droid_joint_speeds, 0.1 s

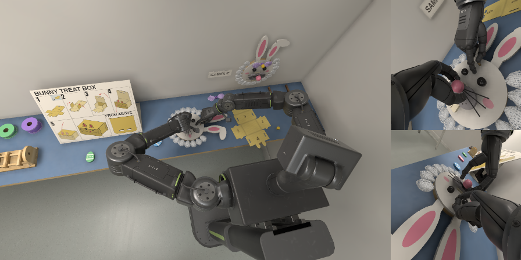R joints 82 16 -109 84 104 -32 -30, 479 79 23, 0 4 -100, 6 100 4, 0, tips 28 66 79, 24 92 102, 5 34 54, -9 31 49, -19 31 46. L joints 86 61 -111 121 45 -47 56, 468 185 57, -4 2 -100, -91 41 4, 32, tips 13 -17 104, 20 -62 105, 6 -63 105, -8 -33 55, -18 -33 50. Torso joints 762. Base. Camera 20 296 1019, 39 -14 -91, -20 -98 7

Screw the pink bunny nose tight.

[-0.03, -0.01, -0.01, -0.02, 0.00, 0.01, -0.02, 1.00, 0.000, 0.000, 0.000, 0.000, 0.000, 0.000, 0.000, 0.000, 0.000, 0.000, 0.000, 0.000, 0.000, 0.000, 0.000, -0.04, -0.55, 0.02, -0.07, 0.01, -1.37, 1.68, 0.61, 0.000, 0.000, 0.000, 0.000, 0.000, 0.000, 0.000, 0.000, 0.000, 0.000, 0.000, 0.000, 0.000, 0.000, 0.000, 0.013, 0.000, 0.000, 0.00]
